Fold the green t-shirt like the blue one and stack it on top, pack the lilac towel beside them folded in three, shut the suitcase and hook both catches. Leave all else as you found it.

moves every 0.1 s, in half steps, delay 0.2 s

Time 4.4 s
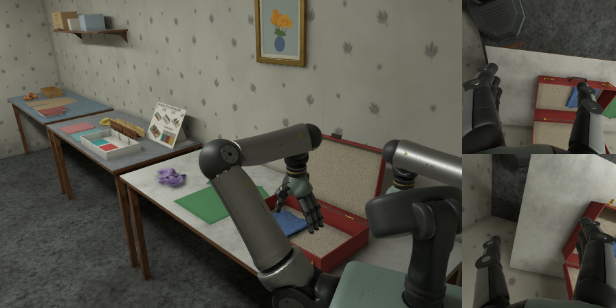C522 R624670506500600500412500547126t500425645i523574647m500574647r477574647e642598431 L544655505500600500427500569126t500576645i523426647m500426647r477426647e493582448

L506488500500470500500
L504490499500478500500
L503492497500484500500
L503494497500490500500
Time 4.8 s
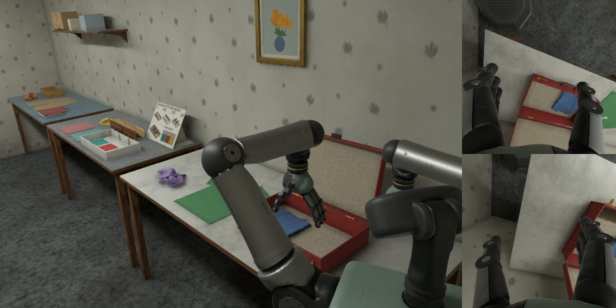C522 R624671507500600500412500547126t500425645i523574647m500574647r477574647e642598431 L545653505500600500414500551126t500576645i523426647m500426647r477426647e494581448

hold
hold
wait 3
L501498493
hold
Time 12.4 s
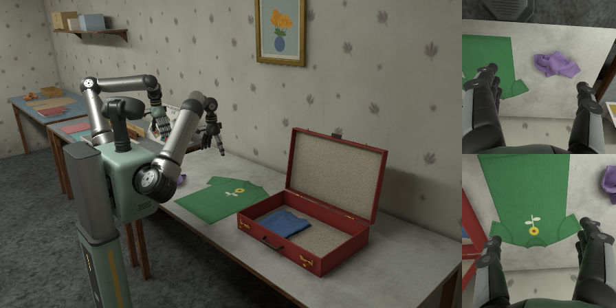C522 R466670706500600499437500577126t500425645i523574647m500574647r477574647e453598629 L393652734500600500437500577126t500576645i523426647m500426647r477426647e324581702

hold
hold
hold
hold
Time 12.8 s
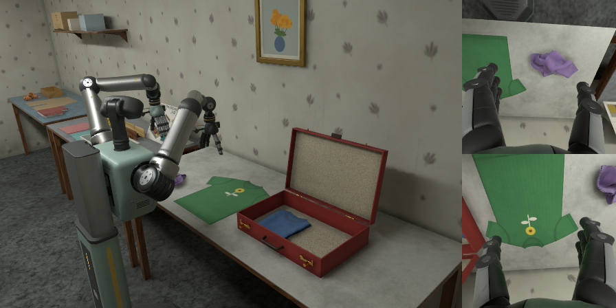C522 R465670708500600499436500577126t500425645i523574647m500574647r477574647e452598631 L391652737500600500437500577126t500576645i523426647m500426647r477426647e323581704

hold
hold
B501500503
B505501514
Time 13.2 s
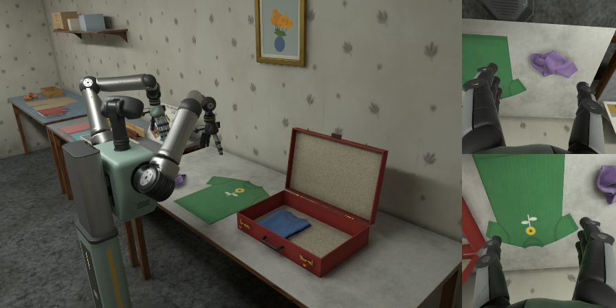C522 R465670708500600500436500577126t500425645i523574647m500574647r477574647e452598631 L391652737500600500437500577126t500576645i523426647m500426647r477426647e323581704

B511503531
B516506548
B519507558
B521507562
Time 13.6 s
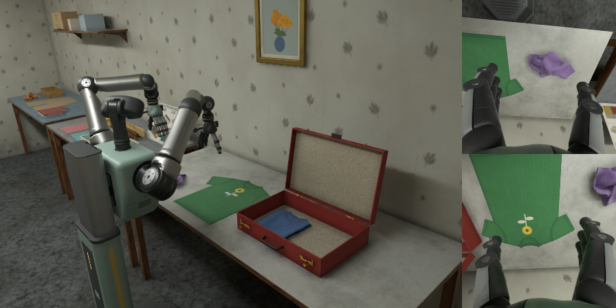C522 R460670715500600500432500573126t500425645i523574647m500574647r477574647e451599641 L385652739500600500432500573126t500576645i523426647m500426647r477426647e317581703

B520506558
B516505549
B510504534
B504502515
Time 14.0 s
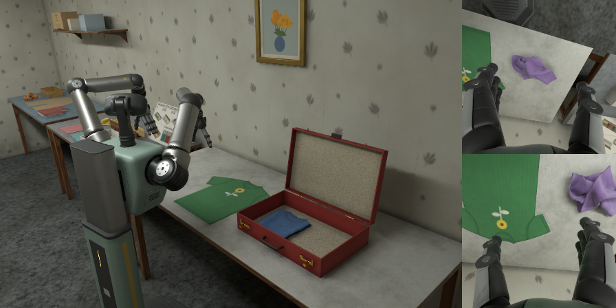C522 R443671738500600499420501560126t500425645i523574647m500574647r477574647e448598662 L365653749500600500420500560126t500576645i523426647m500426647r477426647e305581700

hold
hold
hold
hold
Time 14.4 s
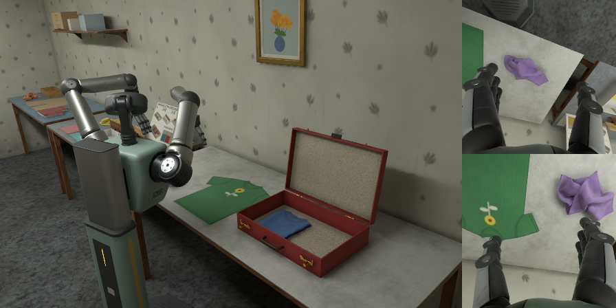C522 R438670742500600500417500556126t500425645i523574647m500574647r477574647e448598665 L360652749500600500418500557126t500576645i523426647m500426647r477426647e303581699

hold
hold
hold
hold
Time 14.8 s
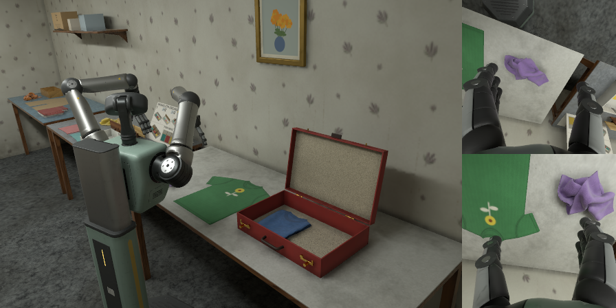C522 R438671742500600500417500556126t500425645i523574647m500574647r477574647e447598665 L360652750500600500418500557126t500576645i523426647m500426647r477426647e303581699

hold
hold
R500490497e496494504 L500490497e503492503
R500474497e496478504 L500474497e503476503
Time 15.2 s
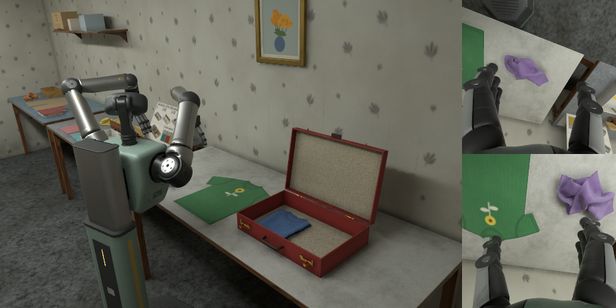C522 R438670742500600500417500556126t500425645i523574647m500574647r477574647e447598665 L360652749500600500418500557126t500576645i523426647m500426647r477426647e303581699

R501458496e494464503 L500456497e504460501
R500450494e492460503 L501448496e506454500
R500448494e492460503 L501448496e507456501
R501454496e493462504 L500454497e506458503
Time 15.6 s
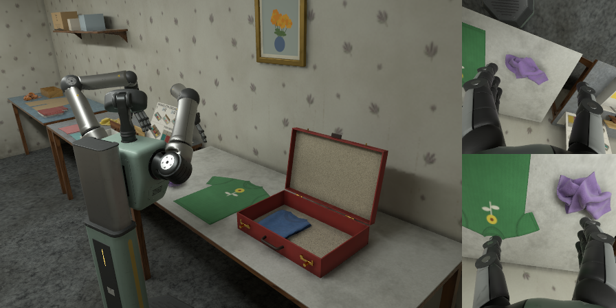C522 R438664742500600500417500556126t500425645i523574647m500574647r477574647e447591665 L360646750500600500418500557126t500576645i523426647m500426647r477426647e304573698

R503466497e501466504 L500466497e499462507
Re506480506 L501484496e497478509
hold
R499500496
